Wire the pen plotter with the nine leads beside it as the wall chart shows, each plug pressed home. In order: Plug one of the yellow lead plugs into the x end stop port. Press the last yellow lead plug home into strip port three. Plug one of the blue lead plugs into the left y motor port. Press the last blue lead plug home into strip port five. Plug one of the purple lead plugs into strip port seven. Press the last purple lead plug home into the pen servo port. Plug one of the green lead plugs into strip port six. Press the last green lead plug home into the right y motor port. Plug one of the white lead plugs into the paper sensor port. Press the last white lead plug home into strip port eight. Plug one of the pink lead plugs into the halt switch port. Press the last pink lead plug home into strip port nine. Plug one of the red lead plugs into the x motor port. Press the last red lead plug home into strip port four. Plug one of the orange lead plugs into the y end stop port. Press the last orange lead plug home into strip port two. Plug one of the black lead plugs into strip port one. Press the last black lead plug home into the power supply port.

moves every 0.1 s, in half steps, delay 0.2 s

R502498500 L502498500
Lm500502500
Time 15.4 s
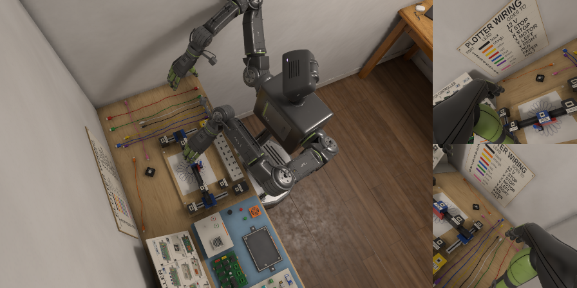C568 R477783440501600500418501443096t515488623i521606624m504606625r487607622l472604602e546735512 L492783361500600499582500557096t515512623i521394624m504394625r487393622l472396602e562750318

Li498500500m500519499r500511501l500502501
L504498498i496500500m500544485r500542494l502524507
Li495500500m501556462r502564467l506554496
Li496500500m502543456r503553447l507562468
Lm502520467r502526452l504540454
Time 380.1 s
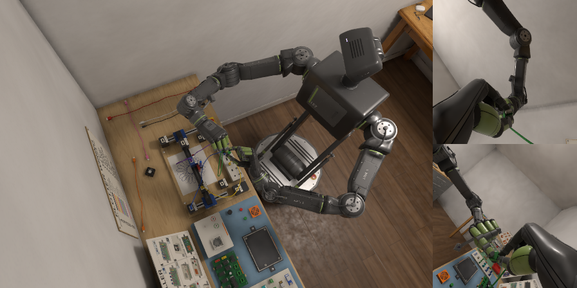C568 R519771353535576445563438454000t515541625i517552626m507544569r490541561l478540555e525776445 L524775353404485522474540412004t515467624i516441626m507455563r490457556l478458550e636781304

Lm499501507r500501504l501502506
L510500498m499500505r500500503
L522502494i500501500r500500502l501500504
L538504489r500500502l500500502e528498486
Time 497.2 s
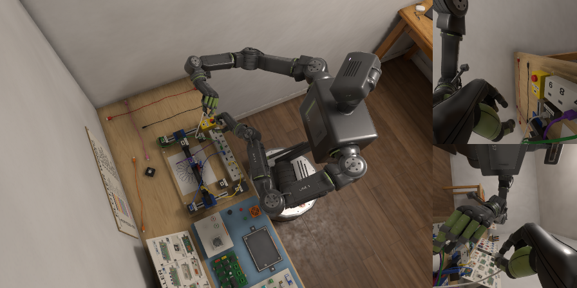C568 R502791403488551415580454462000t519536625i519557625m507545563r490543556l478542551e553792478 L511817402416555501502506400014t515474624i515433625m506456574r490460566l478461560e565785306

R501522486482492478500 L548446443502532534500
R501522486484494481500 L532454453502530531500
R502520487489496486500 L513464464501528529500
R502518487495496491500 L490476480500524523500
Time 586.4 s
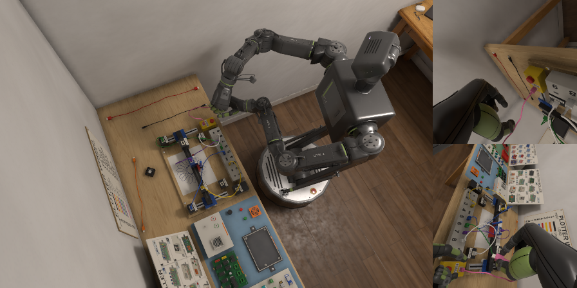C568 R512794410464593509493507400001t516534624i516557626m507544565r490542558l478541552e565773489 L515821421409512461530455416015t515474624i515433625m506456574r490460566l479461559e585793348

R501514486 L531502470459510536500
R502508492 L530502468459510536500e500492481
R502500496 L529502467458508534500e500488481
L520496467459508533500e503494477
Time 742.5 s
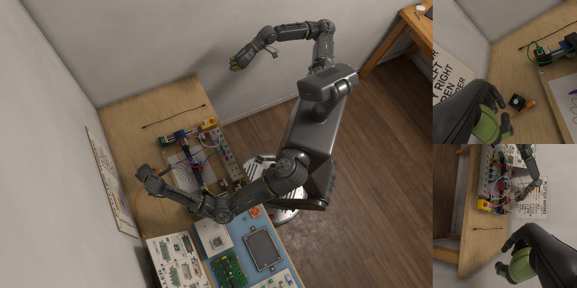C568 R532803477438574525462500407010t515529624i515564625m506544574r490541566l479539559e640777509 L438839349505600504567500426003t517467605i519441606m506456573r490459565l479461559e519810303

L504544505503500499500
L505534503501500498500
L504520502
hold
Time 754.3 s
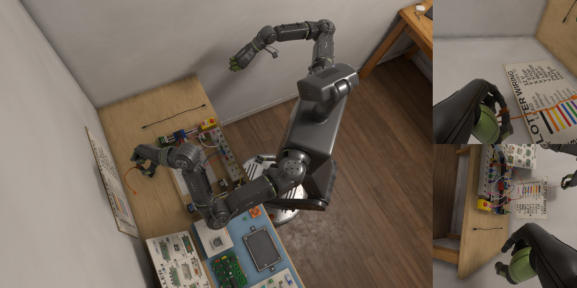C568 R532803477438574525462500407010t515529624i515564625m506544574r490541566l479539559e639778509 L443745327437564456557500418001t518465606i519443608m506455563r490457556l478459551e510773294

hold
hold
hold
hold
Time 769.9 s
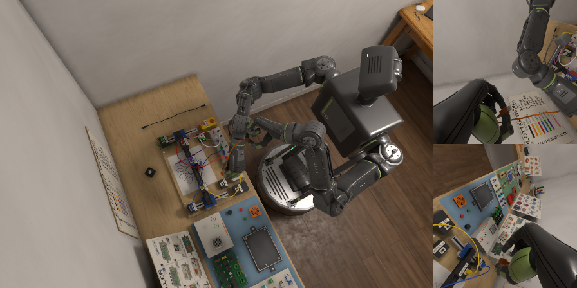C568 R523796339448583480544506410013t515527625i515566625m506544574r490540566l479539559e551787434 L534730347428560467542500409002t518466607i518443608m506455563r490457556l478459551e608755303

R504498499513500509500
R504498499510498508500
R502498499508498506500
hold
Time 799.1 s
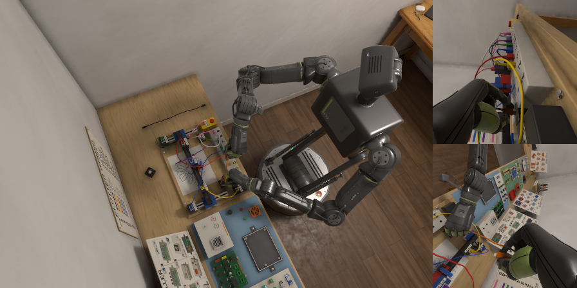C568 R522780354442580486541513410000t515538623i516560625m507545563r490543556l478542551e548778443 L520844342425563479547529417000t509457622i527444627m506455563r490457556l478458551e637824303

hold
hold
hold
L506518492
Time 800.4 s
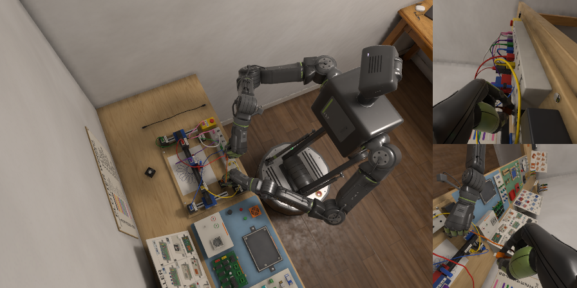C568 R522780354442580486541513410000t515538623i516560625m507545563r490543556l478542551e548778443 L520845342424562480548532418000t508455622i527445626m506455563r490457556l478458551e638825304

L505504495496502495500t508493498i492514494
Rt501508497i502489496 L501496496495502497500t508495499i493513495
L499486498496502499500t511494499i499513495
L501484502496502499500t511492499i501512496
L503484503498502499500t510491499
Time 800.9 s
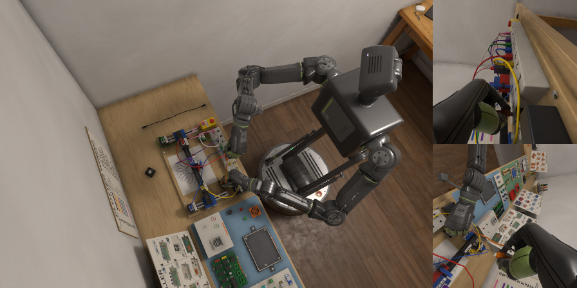C568 R522780354442580486541513410000t515538623i516560625m507545563r490543556l478542551e548778442 L521845341426563479548529417000t504460622i517443626m506455563r490457556l478458551e637824303

L503488503t509490498i502511496
Lt508490498m500500501
L500496500i501510497r500500501
Ll501501501
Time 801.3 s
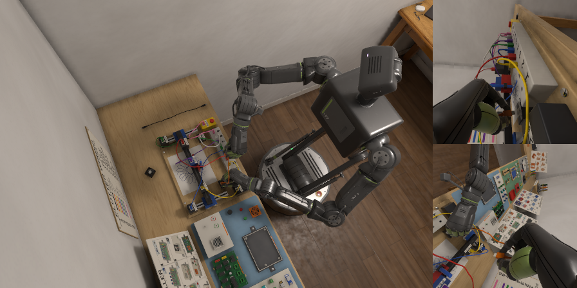C568 R522780354442580486541513410000t515537623i517559625m507545563r490543556l478542551e548778443 L521843342426564479547527416000t508464624i517443626m506455563r490457556l478458551e636823303

Lm500500501r500501501
hold
R504498501501502502500i501491497 L502498501498500501500i501512496
R506498498501506502500 L503498503495500497500t505488497i501513496
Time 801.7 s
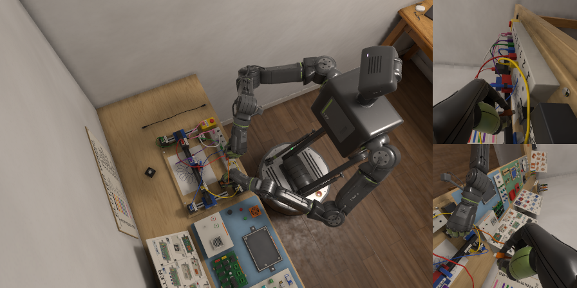C568 R522780354442580486541514410000t515537623i517559625m507545563r490543556l478542551e548778443 L520843341426564479547527416000t510464625i517442627m506455564r490457557l478459552e636823302

R509500495500510500500t501507498i500493498 L503498503493500496500m500500499r500499499l500499499
R513500494500514500500 L501498504490502494500
R515502494500516500500 L501500504487502491500
R516502491500520500500t502506498 L503500503485500490500r500500499
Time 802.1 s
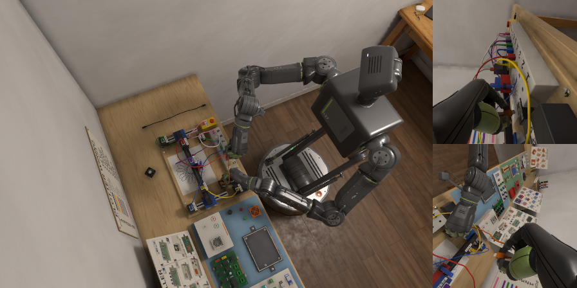C568 R522781354441580488537514408000t515537623i517560625m507545563r490543556l478542551e548777442 L520843342427564477548524415001t510465625i516443627m506455564r490458557l478459552e635823303

R518504489500522500500i501493498 L503500503483500490500
R522504488500526500500 L502500506485500492500
R522504490500528500500 L501500504487500491500
R522504488500526500500 L503500503488500493500
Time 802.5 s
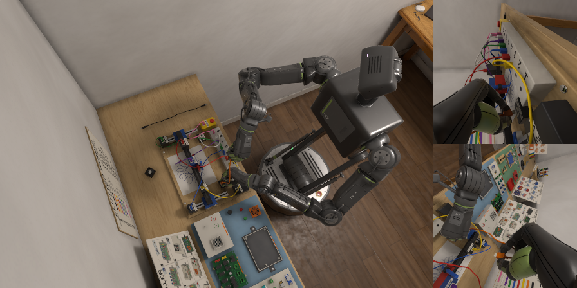C568 R525782352440580497524514404000t515537623i516560625m507545563r490543556l478542551e548777439 L521843342431566470548511413001t510465625i516443627m506455563r490457556l478458551e632821303

R518504491500522500500 L502500501491500496500
R516504491500520500500
R513502494500518500500
R513502494500514500500
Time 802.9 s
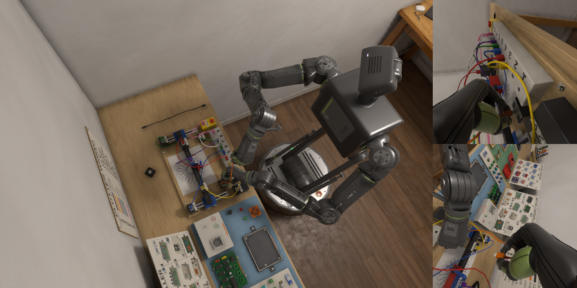C568 R529783350441580508505514401000t515537623i516560625m507545563r490543556l478542551e549776434 L521844342434567464549501413001t510465625i516443627m506455563r490457556l478458551e629819304

R509500495501510502500
R506498498t501506499
R504498501500502500500
hold
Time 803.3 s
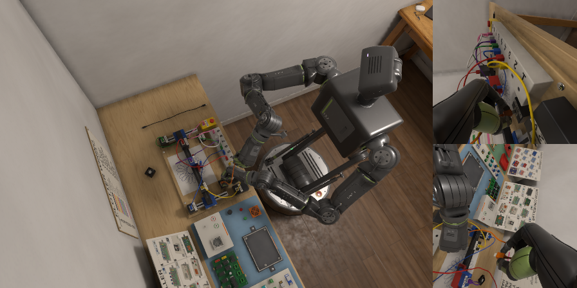C568 R531784349442580515494514401000t515537623i516560625m507545563r490543556l478542551e549776431 L521844342434567464549501413001t510465625i516443627m506455563r490457556l478458551e629819304

R502498501
Lt506486496i502513495m500500499
L502498501496500499500
L503500503492500500500
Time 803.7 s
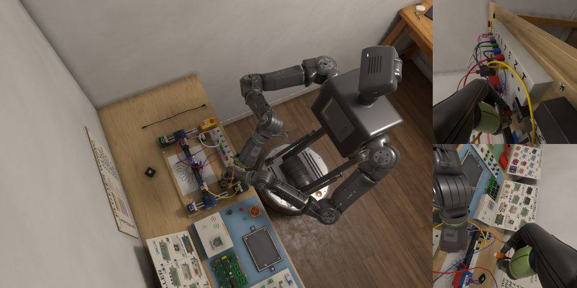C568 R532784349442580515493514401001t515537624i516560625m507545563r490543556l478542551e549776430 L521844342434567464549501413001t510465625i516443627m506455563r490457556l478458551e629819304

L503504503
L502510501
hold
hold
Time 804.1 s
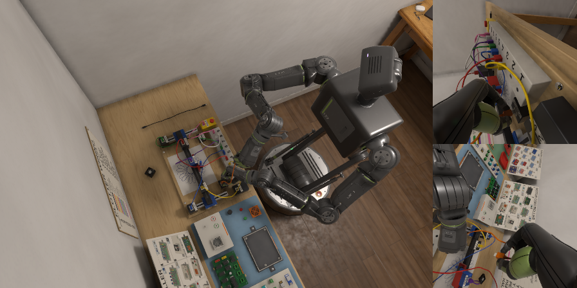C568 R532784349442580515493514401001t515537624i516560625m507545563r490543556l478542551e549776430 L521844343434565462549498413001t510465625i516443626m506455563r490457556l478458551e629819305

hold
hold
L504502499
L503502497
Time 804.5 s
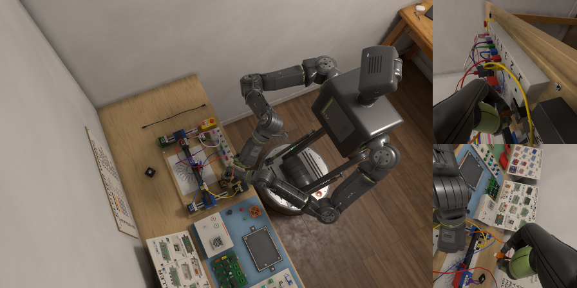C568 R532784349442580515493514401001t515537624i516560625m507545563r490543556l478542551e549776430 L521845343434565462548498413000t510464625i516443626m506455563r490457556l478458551e629820305

Rt500507498
L503502497
L506502498
L504502499
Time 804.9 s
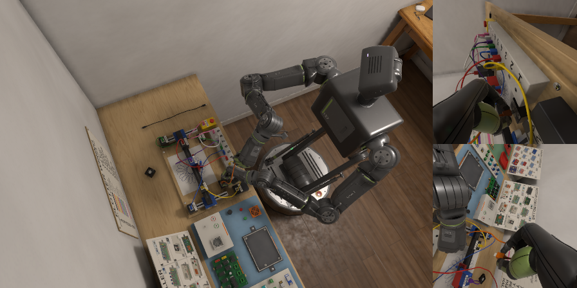C568 R532784349442580515493514401001t515537624i516560625m507545563r490543556l478542551e549776430 L521845343434565462548498413000t510464625i516443626m506455563r490457556l478458551e629819305

L499502498
L502502499
hold
hold
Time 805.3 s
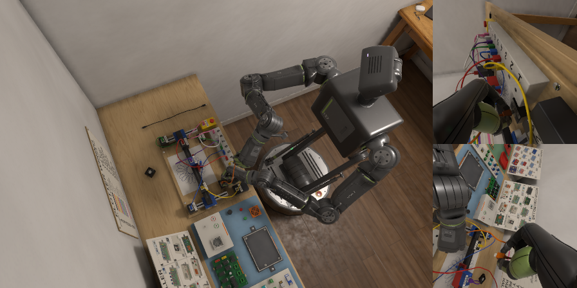C568 R532784349442580515493514401000t514537624i516560625m507545563r490543556l478542551e549776430 L521845342434565462548498413000t510464625i516443626m506455563r490457556l478458551e629819305

hold
hold
L503506497t506485495i503515495
L503508497500500500500t506484495i503516495
L503508495
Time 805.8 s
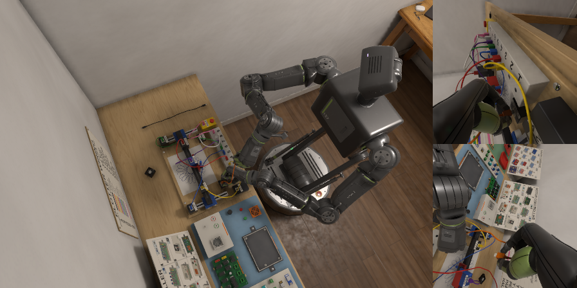C568 R532784349442580515493514401000t514537624i516560625m507545563r490543556l478542551e549776430 L521845343434565462548498413000t510464625i516443626m506455563r490457556l478458551e629820305

Lt506486496
L505508495
hold
hold
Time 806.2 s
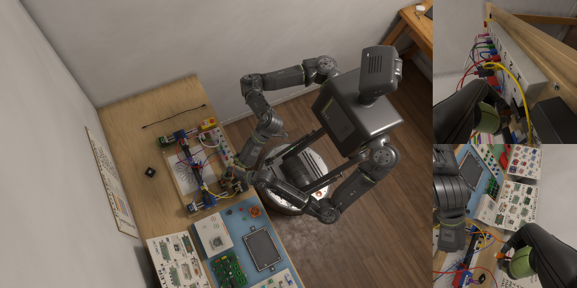C568 R532784349442580515493514401000t514537624i516560625m507545563r490543556l478542551e549776430 L521845343433565463548499412000t510463624i517442627m506455562r490457556l478458551e630820305

L503506495
Rt502507498
L505506496
hold
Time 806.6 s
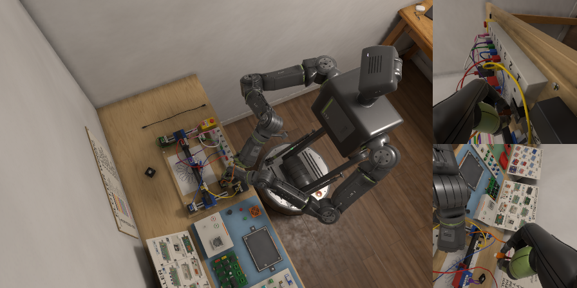C568 R532784349442580515493514401000t514537624i516560625m507545563r490543556l478542551e549776430 L521845343433565463548499412000t510463624i517442627m506455562r490457556l478458551e630820305

L503506495
hold
hold
hold
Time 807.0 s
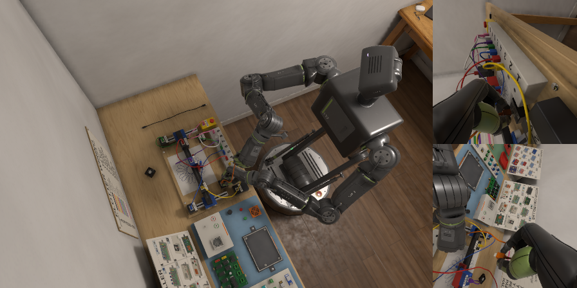C568 R532784349442580515493514401000t514537624i516560625m507545563r490543556l478542551e549776430 L521845343434565463548499412000t510463624i517442627m506455562r490457556l478458551e630820305

L502504499t508488497
L501502502t506491498i501512496
L501500502t502497499i500504499
L501498504t500500499i500498500
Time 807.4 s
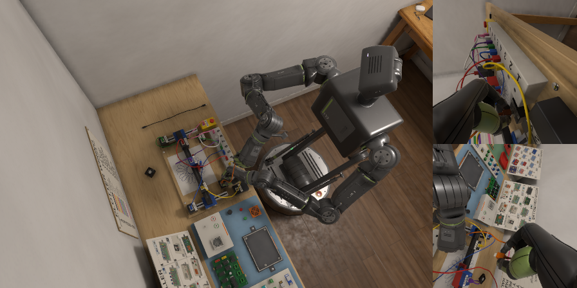C568 R532784349442580515493514401000t514537624i516560625m507545563r490543556l478542551e549776430 L521845343434565462548499412000t510463624i517442627m506455562r490457556l478458551e630820305

L501496504501500498500t500502499i500496500
L501492502501502496500t501504500i500494500
L502490499500504494500t503506500i499494499m500501505r500501502l501502502
L502488499502504493500t504503501i499497499m500501504r500502506l500501502
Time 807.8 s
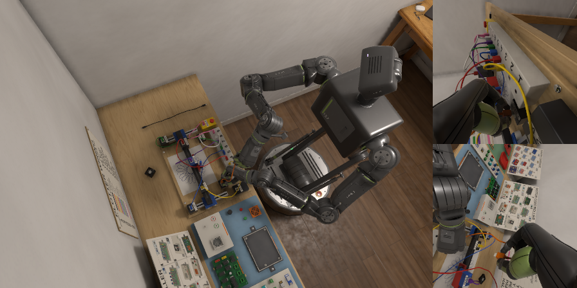C568 R532784349442580515493514401000t514537624i516560625m507545563r490543556l478542551e549776430 L521845343434566463548498412002t509465624i517440627m506455562r490457556l478458551e629820305

L502486499502506491500t504501500i499501499m500501508r500501505l501502506
L499486498501506489500m500500504r500501503l500501503
L500486500502506491500m500500503r500500502l501502504
L502486501502504493500m500500502r500500502l500501503
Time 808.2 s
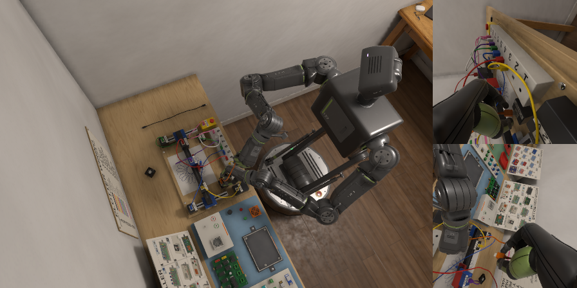C568 R532784349442580515493514401000t514537624i516560625m507545563r490543556l478542551e549776430 L521843343437569465545497411008t513469624i516436626m506457567r490459561l478460554e627816304

L502490499502504493500m500500502r500500502
L502492499m500500502r500500502
L502494501501502498500m500500502r500500502l500500501
Lm500500502
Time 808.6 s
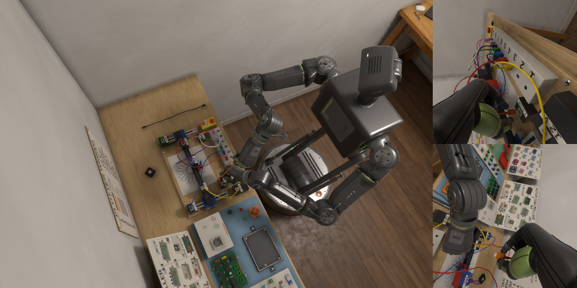C568 R531784349442580515493514401000t514537624i516560625m507545563r490543556l478542551e549776430 L521841343440573468542495409006t514469624i516438626m506457571r490459563l479461558e624813302

Lm500500502r500500502
Lr500501501
hold
hold
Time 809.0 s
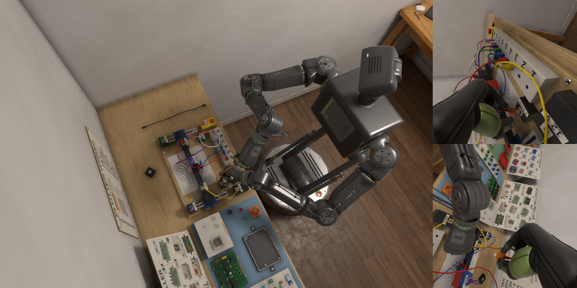C568 R532784349442580515493514401000t514537624i516560625m507545563r490543556l478542551e549776430 L521841343441574469541495409006t514468624i516438626m506457573r490459565l478461559e624812302

hold
hold
hold
hold
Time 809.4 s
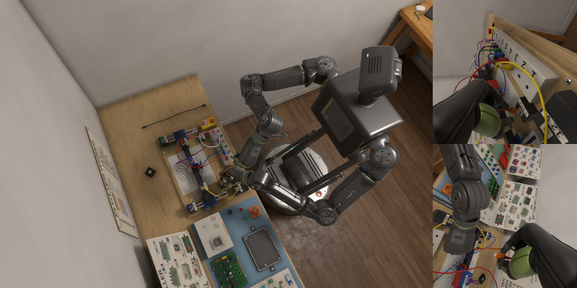C568 R532784349442580515493514401000t514537624i516560625m507545563r490543556l478542551e549776430 L521841343441574470541495409006t514468624i516438626m506457574r490460566l478461559e624812302

hold
R502496501t502509497i501491498
R502494501t502511496i501489497
R502492501i502489497
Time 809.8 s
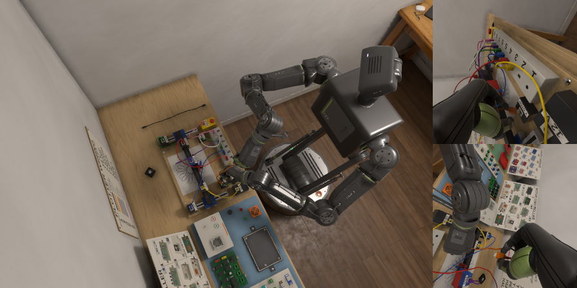C568 R532784349442580515493514401000t514537624i516560625m507545563r490543556l478542551e549776430 L521841343441574470541495409006t514468624i516438626m506457574r490460566l478461559e624812302

R502492501t502512496i502487496
R502492501
R502492501
hold
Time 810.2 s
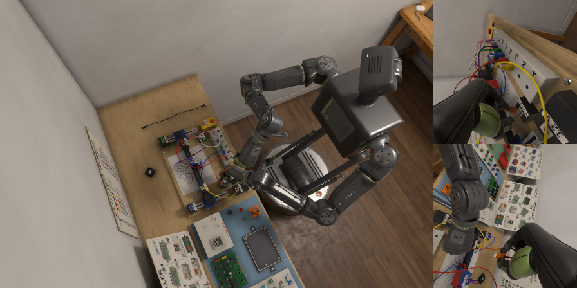C568 R532783349442580515493514401000t515538623i516560625m507545562r490543556l478542551e549775430 L521841343441574470541495409006t514468624i516438626m506457574r490460566l478461559e624812302

R502494501
hold
hold
hold
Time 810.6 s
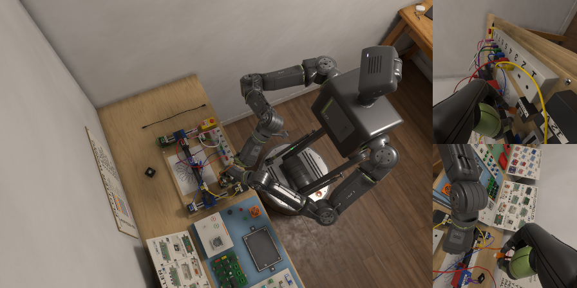C568 R532782349442580515493514401000t515538623i516560625m507545562r490543556l478542551e549774430 L521841343441574470541495409006t514468624i516438626m506457574r490460566l478461559e624812302

hold
L507494504t500504500i499496499
R501498502 L514492506501500502500
R499494502 L522488506503500503500t501504500i500496500
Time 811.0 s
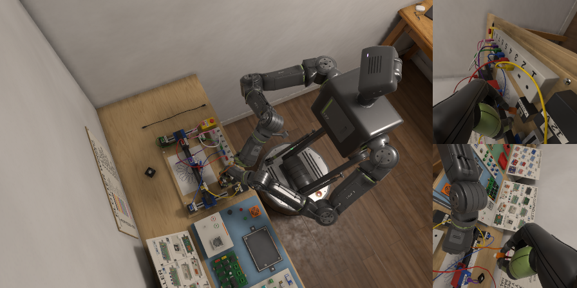C568 R532782349442580515493514401000t515538623i516560625m507545562r490543556l478542551e549774430 L521841343441574470541495409006t514469624i516438626m506457574r490460566l478461559e624812302

R499490502 L526482503505500505500
R497488503 L526476503504500507500
R495486504 L526472503500500508500
R493482506 L525470501498500507500
